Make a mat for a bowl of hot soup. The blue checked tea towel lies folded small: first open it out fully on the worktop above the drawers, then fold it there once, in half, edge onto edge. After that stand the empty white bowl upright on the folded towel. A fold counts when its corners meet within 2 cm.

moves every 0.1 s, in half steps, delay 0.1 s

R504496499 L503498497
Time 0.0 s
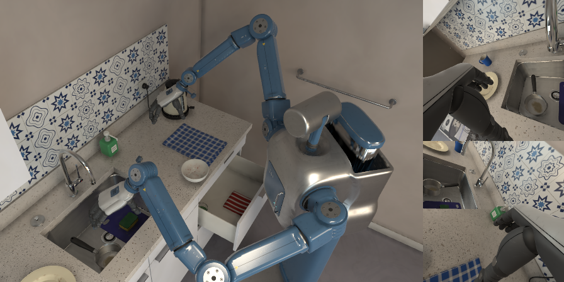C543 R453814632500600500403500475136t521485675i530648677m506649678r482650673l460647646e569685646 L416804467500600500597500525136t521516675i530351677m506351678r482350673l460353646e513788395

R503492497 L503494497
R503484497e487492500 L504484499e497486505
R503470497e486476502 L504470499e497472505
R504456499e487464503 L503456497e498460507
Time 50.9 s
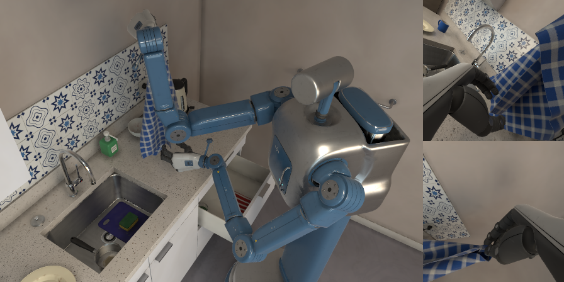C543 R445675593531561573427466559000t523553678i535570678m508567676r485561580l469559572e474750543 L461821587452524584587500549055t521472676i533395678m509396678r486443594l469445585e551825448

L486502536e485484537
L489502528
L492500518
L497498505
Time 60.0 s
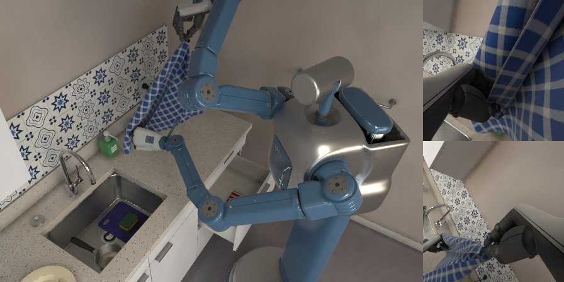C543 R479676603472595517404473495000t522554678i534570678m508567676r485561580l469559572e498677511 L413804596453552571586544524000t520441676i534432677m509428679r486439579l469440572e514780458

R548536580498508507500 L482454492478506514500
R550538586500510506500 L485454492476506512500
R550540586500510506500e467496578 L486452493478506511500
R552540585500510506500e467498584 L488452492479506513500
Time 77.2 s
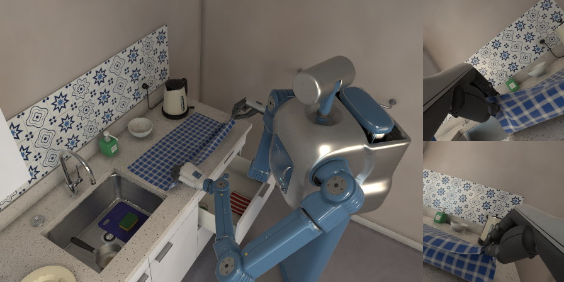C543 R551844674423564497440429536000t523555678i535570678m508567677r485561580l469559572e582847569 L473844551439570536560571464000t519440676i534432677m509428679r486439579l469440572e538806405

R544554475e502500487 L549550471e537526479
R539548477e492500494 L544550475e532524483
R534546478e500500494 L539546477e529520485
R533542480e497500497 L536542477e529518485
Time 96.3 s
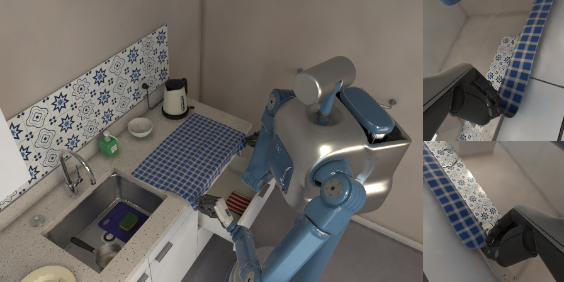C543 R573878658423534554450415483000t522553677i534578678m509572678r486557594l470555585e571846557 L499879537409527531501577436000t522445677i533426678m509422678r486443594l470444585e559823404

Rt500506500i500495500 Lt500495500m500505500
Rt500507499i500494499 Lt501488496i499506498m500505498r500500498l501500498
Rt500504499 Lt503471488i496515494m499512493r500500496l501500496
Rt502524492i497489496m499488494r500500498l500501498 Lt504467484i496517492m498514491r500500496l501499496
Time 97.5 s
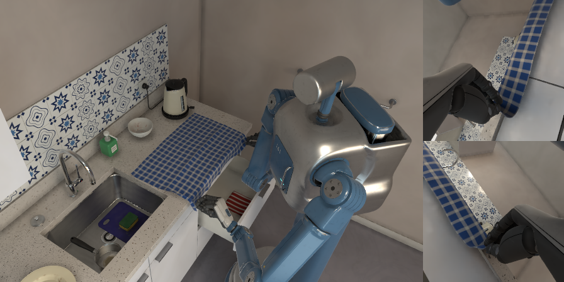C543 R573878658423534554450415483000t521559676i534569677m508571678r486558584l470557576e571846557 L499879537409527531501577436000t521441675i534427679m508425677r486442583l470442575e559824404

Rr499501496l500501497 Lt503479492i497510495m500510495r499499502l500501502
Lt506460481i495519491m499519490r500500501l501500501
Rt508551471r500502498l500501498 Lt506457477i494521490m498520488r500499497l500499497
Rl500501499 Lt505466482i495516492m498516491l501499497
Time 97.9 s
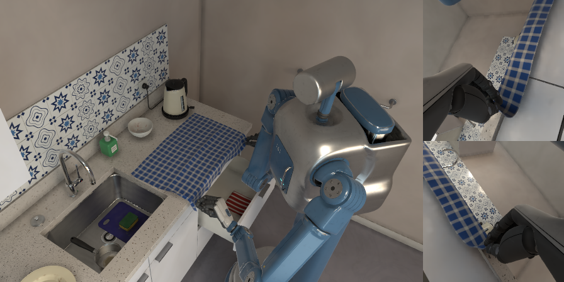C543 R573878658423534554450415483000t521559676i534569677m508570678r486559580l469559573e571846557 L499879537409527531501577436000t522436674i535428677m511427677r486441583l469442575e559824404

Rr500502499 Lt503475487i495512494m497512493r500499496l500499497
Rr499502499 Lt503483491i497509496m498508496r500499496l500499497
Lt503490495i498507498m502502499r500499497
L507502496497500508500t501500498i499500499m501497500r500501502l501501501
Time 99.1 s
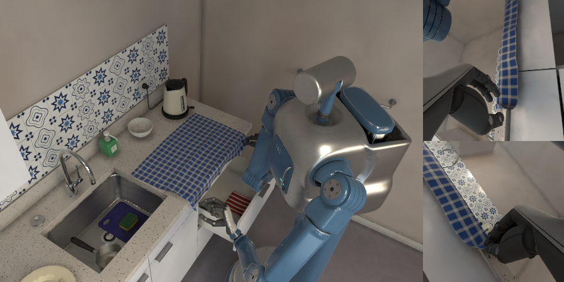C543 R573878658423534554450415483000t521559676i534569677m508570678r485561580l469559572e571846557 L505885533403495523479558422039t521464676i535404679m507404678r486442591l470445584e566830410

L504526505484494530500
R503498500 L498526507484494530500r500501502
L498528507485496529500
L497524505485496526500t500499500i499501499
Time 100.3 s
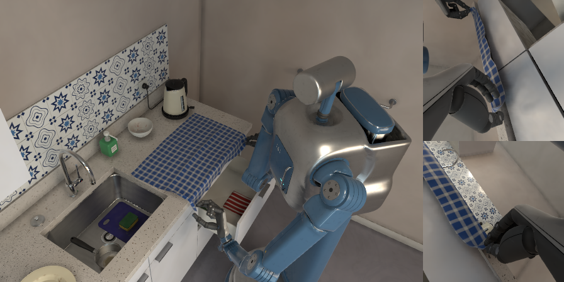C543 R573878658423534554450415483000t521559676i534569677m508570678r485561580l469559572e571846557 L496889536408465520468534412035t521462676i534406678m509406677r486443594l470445584e565833428

L484490503
L494494502
L500496500
hold
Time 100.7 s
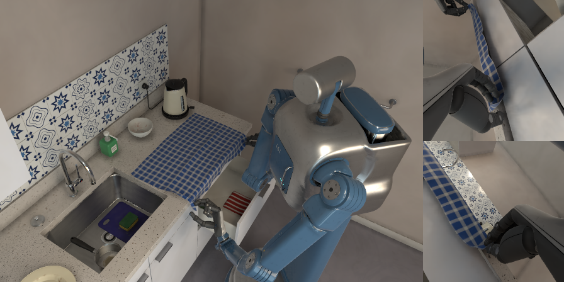C543 R573878658423534554450415483000t521559676i534569677m508570678r485561580l469559572e571846557 L493888537408466520468534412035t521462676i534406678m509406677r486443594l470445584e564832428

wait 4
Lt500497500i500504500m500504500
Lt500496500
Li500504500m500504500
Lt500496500i500504500m500504500
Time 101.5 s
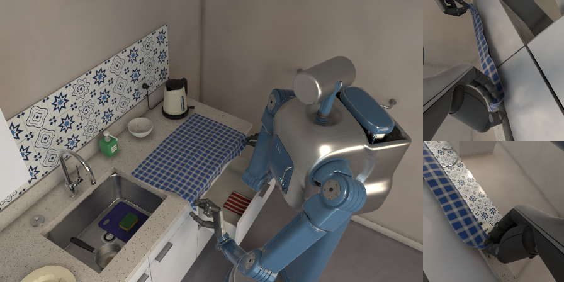C543 R573878658423534554450415483000t521559676i534569677m508570678r485561580l469559572e571846557 L493888537408466520468534412028t522458676i534410678m509410678r486443594l470445584e563832428

Li500504500m500504500
Lt500497500i500504500m500504500
Lt500497500i500504500m500504500
Lt500496500i500504500m500504500
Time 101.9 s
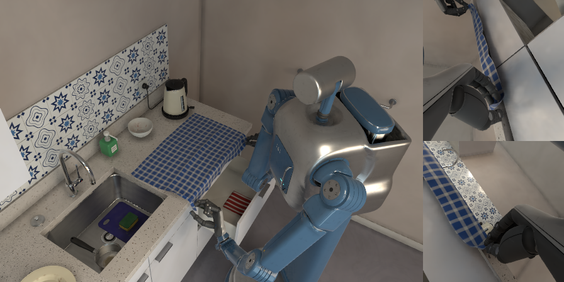C543 R573878658423534554450415483000t521559676i534569677m508570678r485561580l469559572e571846557 L493888537408466520468534412020t522455676i534414678m509414678r486443594l470445584e564832428

Li500504500m500504500
Lt499496500i500505500m500504500
Lt499496500i500505500m500504500
Li500505500m500505500
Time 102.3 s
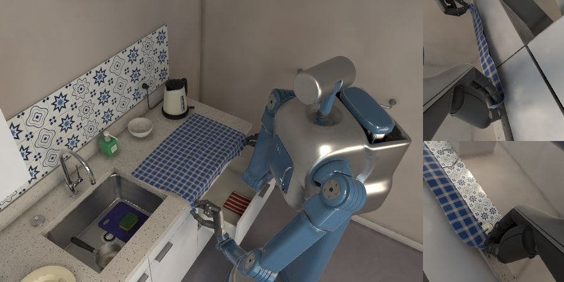C543 R573878658423534554450415483000t521559676i534569677m508570678r485561580l469559572e571846557 L493888537408466520468534412011t521451676i534419678m509419678r486443594l470445584e564832428

Lt500496500i500505500m500505500
Lt500496500i500505500m500505500
Lt500496500i500505500m500505500
Lt500496500i500506500m500505500
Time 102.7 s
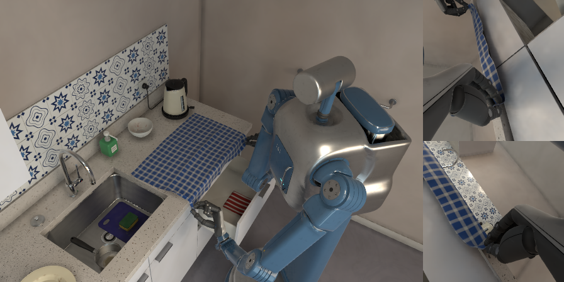C543 R573878658423534554450415483000t521559676i534569677m508570678r485561580l469559572e571846557 L493888537408466520468534412000t521446676i534425678m509425678r486443594l470445584e563832428

Lt500495500m500505500
hold
Li499503499
Lt502481494i497510497m498510495r500499498l500500499
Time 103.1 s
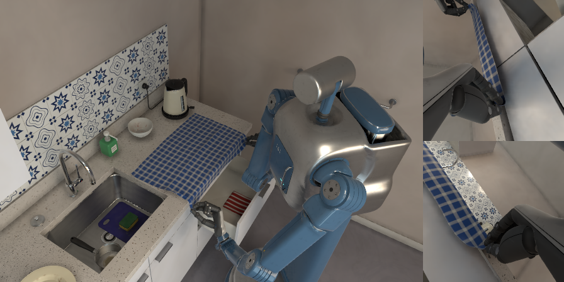C543 R573878658423534554450415483000t521559676i534569677m508570678r485561580l469559572e571846557 L493888537408466520468534412000t521446678i534428679m510427679r486443594l470445584e563832428

Lt505461483i494519492m497519489r500500496l501500496
Lt508445470i491528487m496527483r500500496
Lt509446470m496527483r500500496l501499496
Lr500500496l501499496
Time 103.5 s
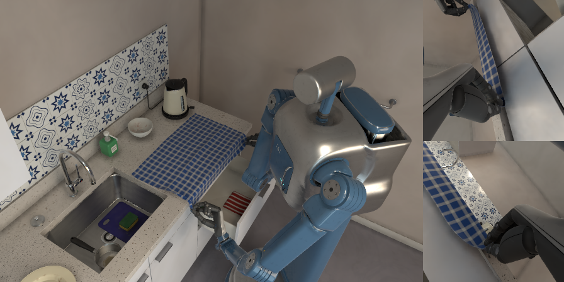C543 R573878658423534554450415483000t521559676i534569677m508570678r485561580l469559572e571846557 L493888537408466520468534412000t520442676i533433677m510429678r486443589l470444580e563832428

Lr500499496
Lr500499496l500499497
Lr500499496l500499497
Lr500499496l500499497
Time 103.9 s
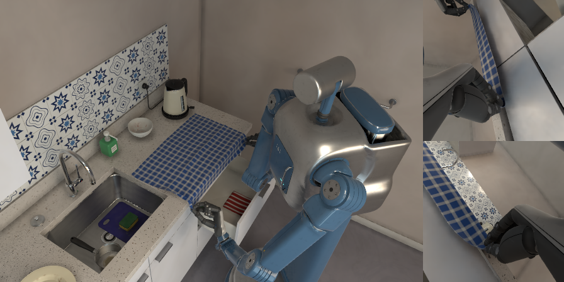C543 R573878658423534554450415483000t521559676i534569677m508570678r485561580l469559572e571846557 L493888537408466520468534412000t520442676i533433677m509429678r486442584l470443576e563832428

Lr499499496l500499497
Lr499499497
Lr499498498l500499498
L503496497500502497500l500499499
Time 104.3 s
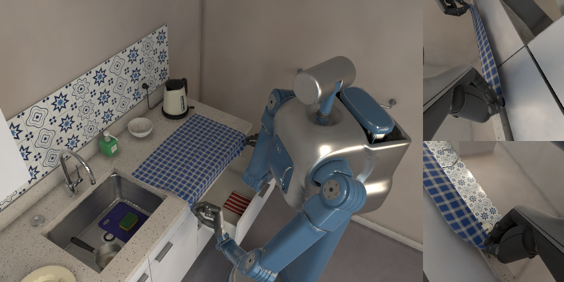C543 R573878658423534554450415483000t521559676i534569677m508570678r485561580l469559572e571846557 L493888537408466520468534412000t520442676i533433677m509429678r486441580l469441573e563832428

R502494499498500501500 L505492496505502493500r500498499
R504490499494498502500 L507488496508504488500r500498499
R504488499491496502500 L512480495513508481500
R504488502489496502500e497500508 L512476492517510474500
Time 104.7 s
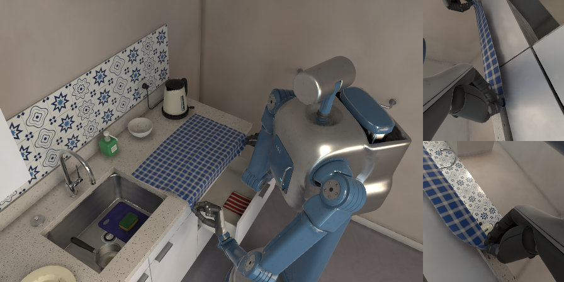C543 R573877658422536551451414486000t521559676i534569677m508570678r485561580l469559572e571846558 L494886537406473522468542415000t520442676i533433677m509430678r486439579l469441572e563831423

R503486500487496503500e492500509 L513474491518510472500
R503486500487496503500e497500508 L513474491518510472500
R504486502487496500500e498500507 L513474491519512473500
R504486502487496500500e499500508 L513474491520512472500
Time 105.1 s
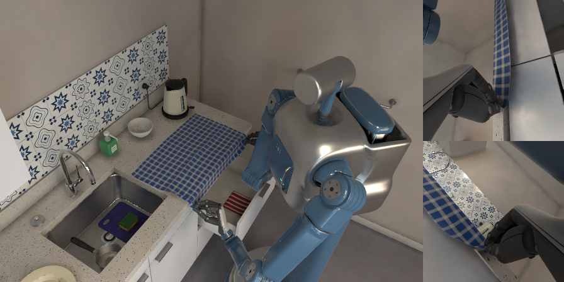C543 R573875658420539545453412493000t521560676i534569677m508570678r485561580l469559572e571846559 L497882535404491527473559424000t520441676i533433677m509429679r486439579l469441572e562828413

R504484502487496503500e499500508 L512474490520510472500
R504484502487496503500e499500508 L511472491519510473500
R504484502489496502500e499500508 L511474491519510473500
R501484502489496502500e499500508 L505472493519510473500
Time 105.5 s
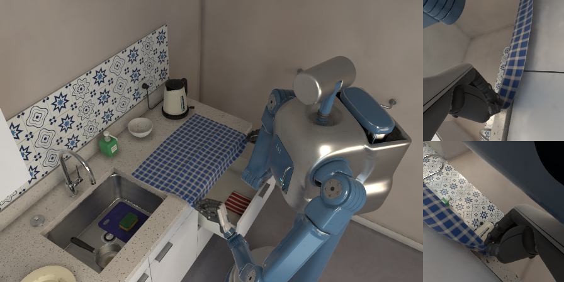C543 R574872658418542539454411499000t521560676i534569677m508570678r485561580l469559572e571846561 L499878534406508534483574434000t520442676i533433677m509430678r486439579l469441572e561825405

R500482503487496503500e498500507 L502470496520510472500
R498478507487496503500e499500508 L496466498520510472500
R497474508486496502500e498500510 L494466500518510472500
R497474508486494502500e502500506 L492464499518510472500
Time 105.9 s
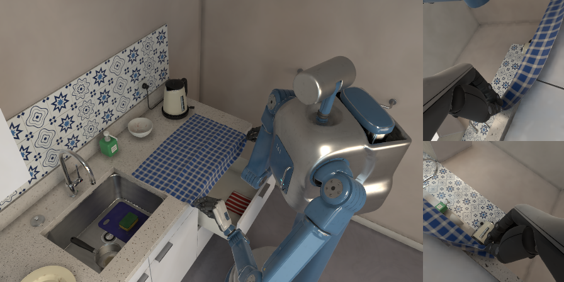C543 R573868659416545532455411507000t521560676i534570677m508570678r485561580l469559572e571846563 L498872534413523543496584446000t520441676i533433677m509430678r486439579l469441572e558820398

R497474508489496502500e510502499 L492462499520510472500
R498474510490496504500e510502499 L492464499520510472500
R498474510487496503500 L490462501519510473500
R495470510487496503500e508502503 L487460500519510473500
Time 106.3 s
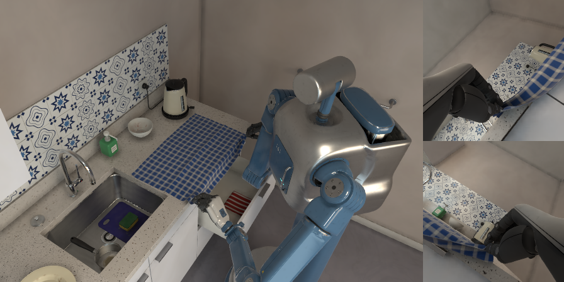C543 R571862662414546523456411515000t521560676i534570677m508570678r485561580l469559572e573846564 L496864535424536555513590459000t520441676i533433677m509429679r486439579l469441572e555815393

R494466511489496502500e511502498 L486458502520510472500
R487458516487496500500e505500503 L478450508519510470500
R477444525486496499500e504500505 L466438516516508470500e465462488
R465428533486498499500e511502504 L457422521514508470500e460456490
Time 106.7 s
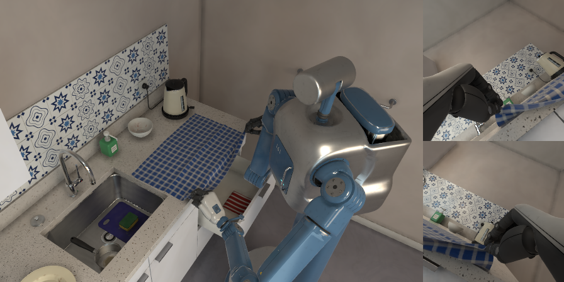C543 R567852666414549515455414522000t521560676i534570677m508569678r485561580l469559572e575846564 L491853538438544565531590469000t520442676i533433677m509430678r486439579l469441572e549808389

R460418537486498496500e513502509 L453412528512508471500e458454491
R462410536488498495500e520502511 L454406526509506474500e458452494
R464404531489498494500e532502512 L458402525504504478500e456448495
R468402527491500492500e536502517 L461398523498502483500e451440498
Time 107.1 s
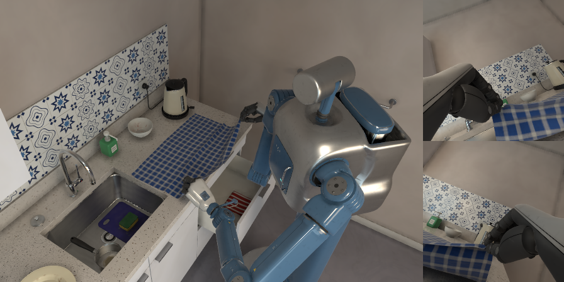C543 R558834673417556508449419529000t522560676i534570677m508569678r485561580l469559572e581847567 L481834545450552569547584472000t520442676i533433677m509430678r486439579l469441572e540798388

R470398523492502494500 L467394520494500487500e443428502
R470394523493502492500 L469394519494500490500e437416507
R470394523494500490500 L466396522494500490500e434406512
R470396523494500490500 L466398522492498488500e433396518
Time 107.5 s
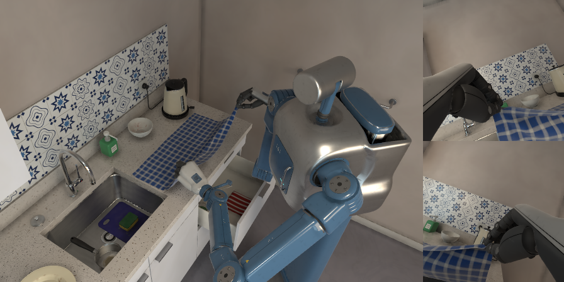C543 R552815678422562504443425534000t522560676i534570677m508569677r485561580l469559572e585846578 L475815549455558567553578468000t521441676i534433677m509431678r486439579l469441572e527781389

R471396522492500491500 L469396522492498488500e436386521
R476396521493500492500 L473398518494500490500e445380519
R480400517495500494500 L478400514493500492500
R486408512496500495500e533480569 L484406509495498494500
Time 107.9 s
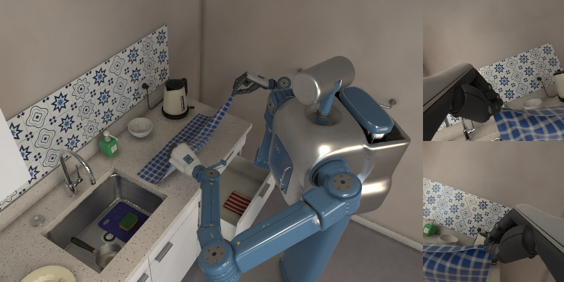C543 R546794683427568500437432537000t522560676i534570677m508569677r485561580l469559572e588843595 L469795553460565564559572465000t521441676i534432677m509431678r486439579l469441572e516757393

R495416507e558482555 L491414502
R501420504 L498420501
R504422502 L502422499e490432504
R501422502 L500424500e491430505
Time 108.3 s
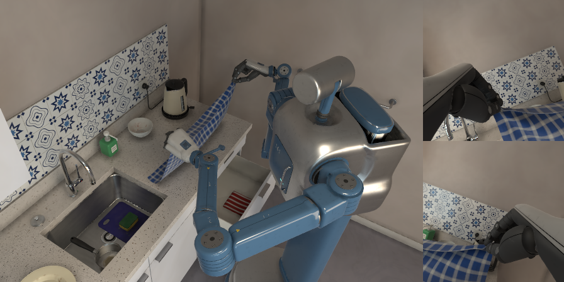C543 R545777684428569499436433538000t522560676i534570677m508569677r485561580l469559572e598839608 L467778554460566563561571464000t521441676i534432677m509431678r486439579l469441572e512740394

R501424502 L497424500e494430502
R503428503 L500426500
R504430502 L502426499500500500500
R506440500 L502440499e500444506
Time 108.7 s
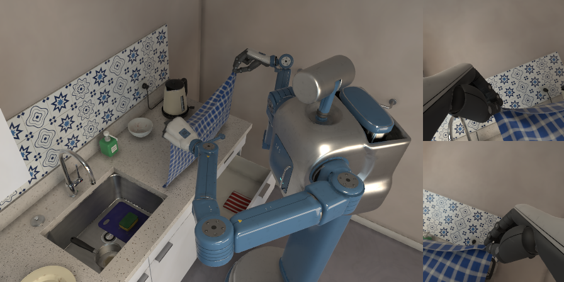C543 R545762685427569499436433538000t522560676i534570677m508569677r485561580l469559572e600832619 L466762555460567563561571464000t521441676i534432677m509431678r486439579l469441572e512727394

R504454499 L502454499e500454506
R503474500 L504474499e500474503
L503488497e498492504
Le498502504
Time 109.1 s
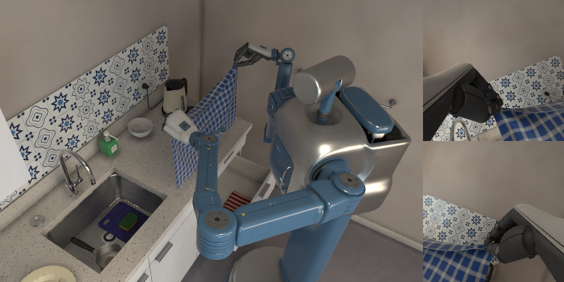C543 R545756685427569500436433538000t522560676i534570677m508569677r485561580l469559572e601829625 L467756555460567563561571464000t521441676i534432677m509431678r486439579l469441572e512720394

hold
R503498497
R503496497500500500500
hold
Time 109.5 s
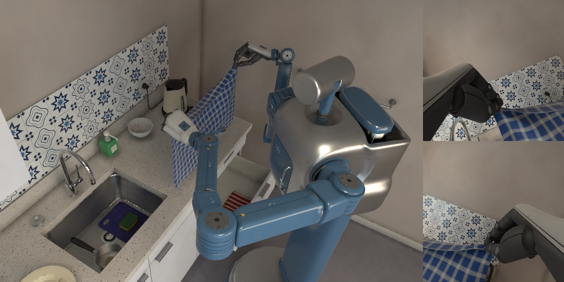C543 R545756685427568500437433538000t522560676i534570677m508569677r485561580l469559572e601830625 L466756555460566563561571464000t521441676i534432677m509431678r486439579l469441572e512720394

hold
hold
R504496499
hold
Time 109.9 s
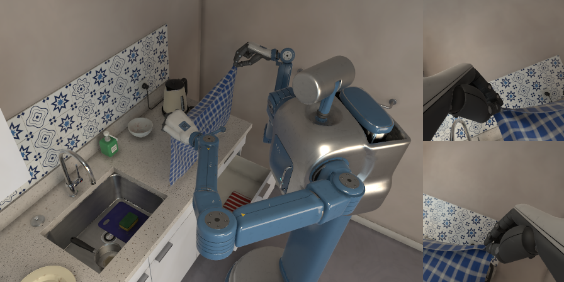C543 R545756685427569500436433538000t522560676i534570677m508569677r485561580l469559572e601830625 L466756555460566563561571464000t521441676i534432677m509431678r486439579l469441572e512721394

hold
hold
R503498497
hold
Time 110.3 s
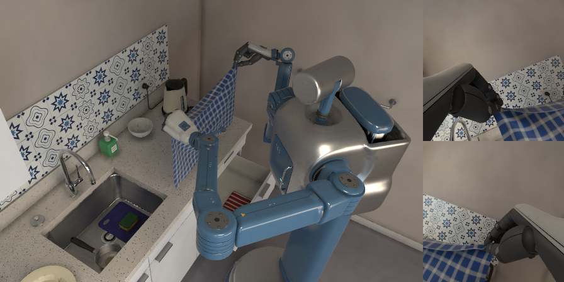C543 R545756685427569500436433538000t522560676i534570677m508569677r485561580l469559572e601830625 L466756555460566563561571464000t521441676i534432677m509431678r486439579l469441572e512721394

hold
hold
hold
hold
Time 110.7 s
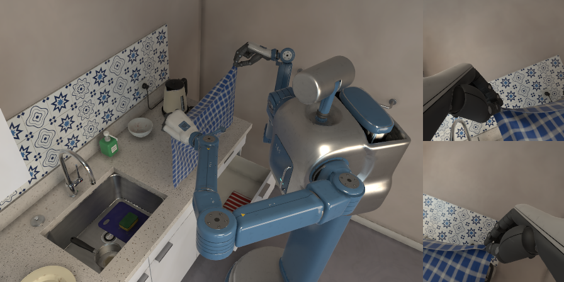C543 R545756685427569500436433538000t522560676i534570677m508569677r485561580l469559572e601830625 L466756555460566563561571464000t521441676i534432677m509431678r486439579l469441572e512721394

hold
hold
hold
hold
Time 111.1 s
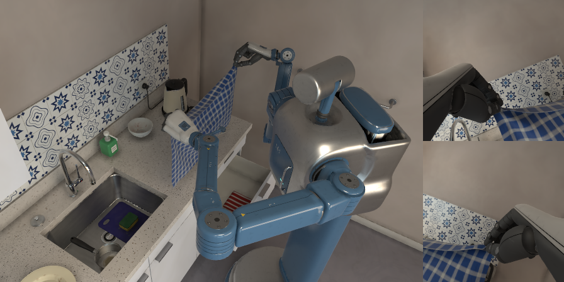C543 R545756685427569500436433538000t522560676i534570677m508569677r485561580l469559572e601830625 L466756555460566563561571464000t521441676i534432677m509431678r486439579l469441572e512721394

hold
hold
hold
hold
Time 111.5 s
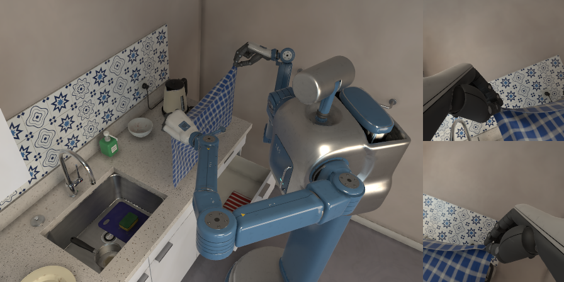C543 R545756685427569500436433538000t522560676i534570677m508569677r485561580l469559572e601830625 L466756555460566563561571464000t521441676i534432677m509431678r486439579l469441572e512721394

hold
hold
hold
hold
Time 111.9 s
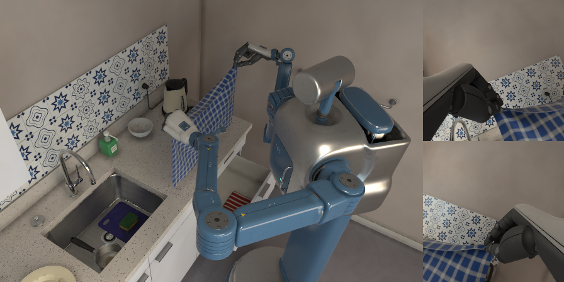C543 R545756685427569500436433538000t522560676i534570677m508569677r485561580l469559572e601830625 L466756555460566563561571464000t521441676i534432677m509431678r486439579l469441572e512721394

hold
hold
hold
hold
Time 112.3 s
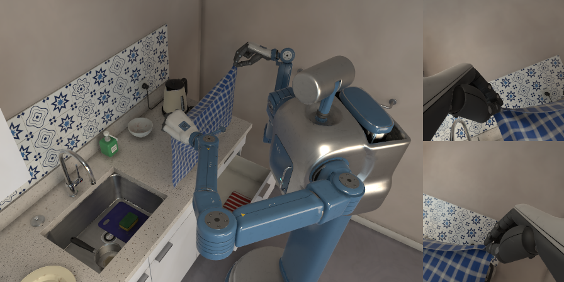C543 R545756685427569500436433538000t522560676i534570677m508569677r485561580l469559572e601830625 L466756555460566563561571464000t521441676i534432677m509431678r486439579l469441572e512721394

hold
hold
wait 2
R504498499
R506500500 L503500495
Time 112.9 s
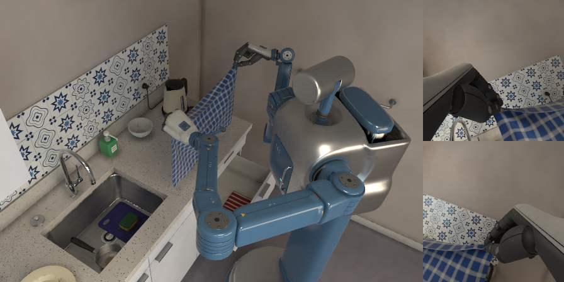C543 R545756685427569500436433538000t522560676i534570677m508569677r485561580l469559572e601830625 L466756555460566563561571464000t521441676i534432677m509431678r486439579l469441572e512721394

R507504499 L505502493
R507506499 L503504492
R507506502 L503504492
R508508503499500498500 L503506492
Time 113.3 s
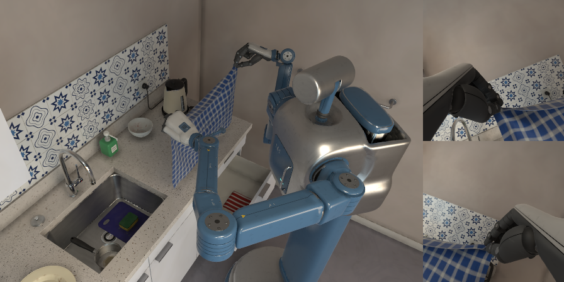C543 R546758686427568500437433538000t522560676i534570677m508569677r485561580l469559572e601830624 L466758553460566563561571464000t521441676i534432677m509431678r486439579l469441572e513722393

R507512502 L505508493
R504516502 L502512496
R498522504 L497520497
R492528507 L493528501
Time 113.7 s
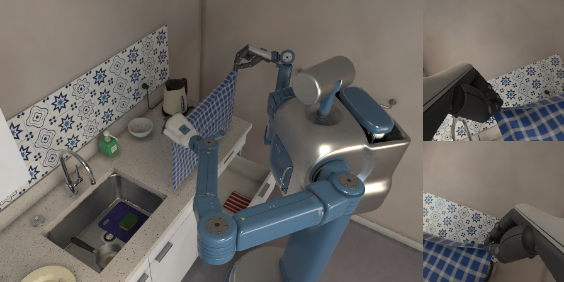C543 R546762687428569499436433538000t522560676i534570677m508569677r485561580l469559572e601832621 L466761553460566563561571464000t521441676i534432677m509431678r486439579l469441572e513725392

R485534510e480514480 L485536507
R478536514e476514478 L475540514
R469540519e475512480 L467540520
R461542523 L461542523
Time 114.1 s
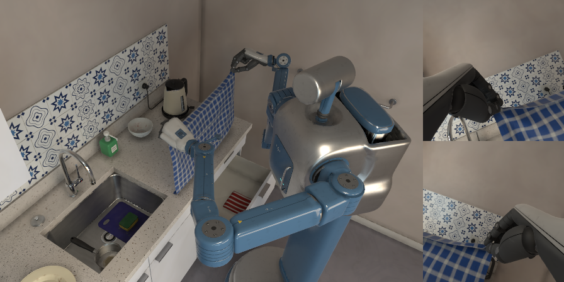C543 R539771691428569499436434538000t522560676i534570677m508569677r485561580l469559572e597834617 L459771557460567563561571464000t521441676i534432677m509431678r486439579l469441572e511733396

R457542527 L457542524500500500500e488534535
R457542527 L456542525e489538536
R457544527 L456544525e490544538
R457546524 L458548525e491548539
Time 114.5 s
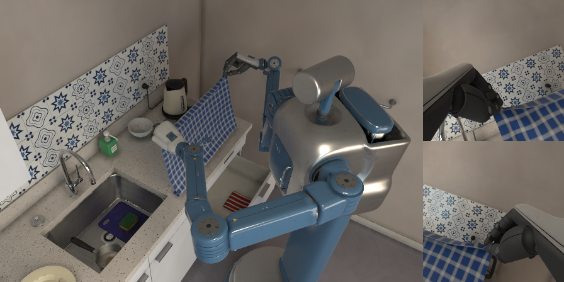C543 R530780696428569498436434538000t522560676i534570677m508569677r485561580l469559572e592836614 L450779562461567563561570463000t521441676i534432677m509431678r486439579l469441572e509741403

R457550524 L457550524e493550541
R458550525 L456550525e496554541
R457550527 L456550525e497554545
R457550527 L458550525e498554547
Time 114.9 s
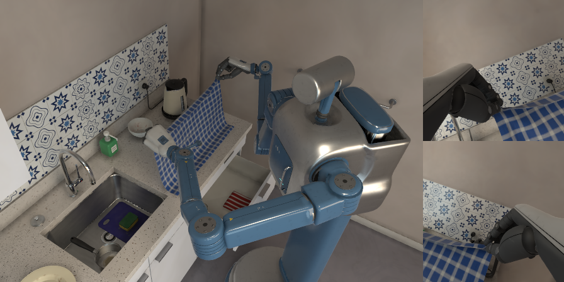C543 R520791702428569498436434538000t522560676i534570677m508569677r485561580l469559572e587838611 L440791568461567563561570463000t521441676i534432677m509431678r486439579l469441572e508751411

R458552525 L458552525e501556547
R458552525 L457554524e503558550
R458552525 L457552524e505558554
R458552525 L457552524
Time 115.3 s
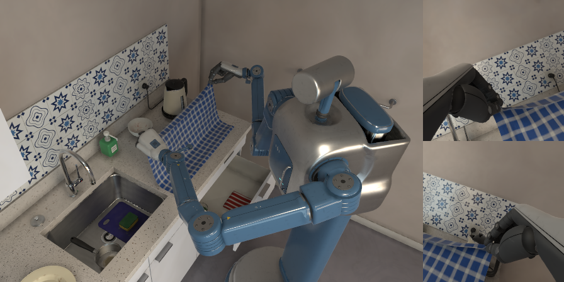C543 R509805709428569498436434538000t522560676i534570677m508569677r485561580l469559572e582838609 L429805575461567563561570463000t521441676i534432677m509431678r486439579l469441572e508762421

R458552525 L458550525e517578557
R460550527 L458550525e523582560
R464550523 L465552520e523574560
R473548518 L473550515e525564553
